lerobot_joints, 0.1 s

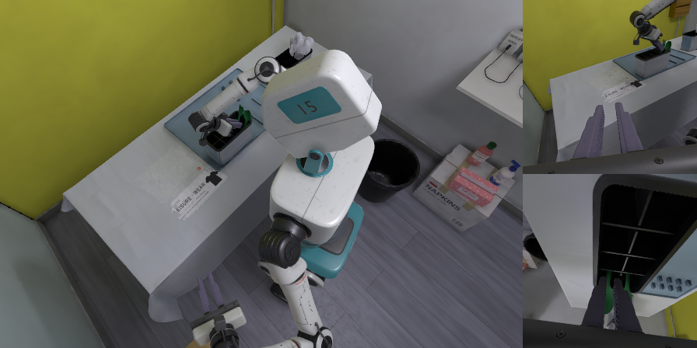R joints 104 6 -126 73 -78 104 -19, 480 -213 906, -15 -66 -73, 97 -22 0, 12. L joints -45 23 96 130 -52 97 -45, 206 399 1047, 73 -53 -44, -59 -81 0, 20. Torso joints 333. Base. Camera -19 447 1990, 24 -40 -88, -88 -48 -1
{"right_j1.pos": 104.3, "right_j2.pos": 6.1, "right_j3.pos": -125.7, "right_j4.pos": 73.3, "right_j5.pos": -78.5, "right_j6.pos": 103.8, "right_j7.pos": -19.1, "right_grip.pos": 9, "left_j1.pos": -44.6, "left_j2.pos": 23.3, "left_j3.pos": 95.6, "left_j4.pos": 129.7, "left_j5.pos": -52.1, "left_j6.pos": 97.2, "left_j7.pos": -44.9, "left_grip.pos": 16, "t1.pos": 332.8, "forward.pos": 0.0, "left.pos": 0.0, "turn_left.pos": 0.0}

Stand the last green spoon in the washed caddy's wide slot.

{"right_j1.pos": 106.5, "right_j2.pos": 4.1, "right_j3.pos": -123.7, "right_j4.pos": 70.7, "right_j5.pos": -76.7, "right_j6.pos": 107.1, "right_j7.pos": -20.6, "right_grip.pos": 9, "left_j1.pos": -44.6, "left_j2.pos": 23.2, "left_j3.pos": 95.7, "left_j4.pos": 129.7, "left_j5.pos": -52.1, "left_j6.pos": 97.2, "left_j7.pos": -44.9, "left_grip.pos": 16, "t1.pos": 332.8, "forward.pos": 0.0, "left.pos": 0.0, "turn_left.pos": 0.0}
